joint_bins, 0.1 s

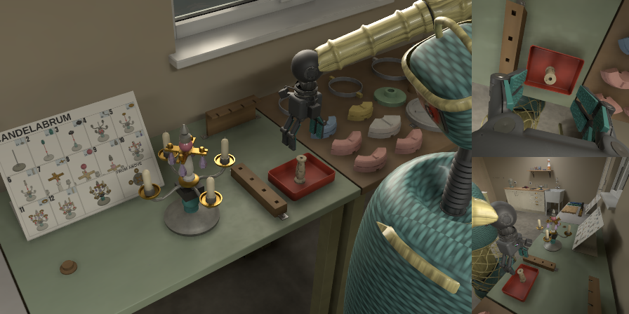R joints 145 52 35 124 -67 -69 63, 593 -284 167, -1 0 -100, -19 -98 0, 89. Torso joints 519. Camera -168 734 1062, 57 -56 -61, -71 -71 -1

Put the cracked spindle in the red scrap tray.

done
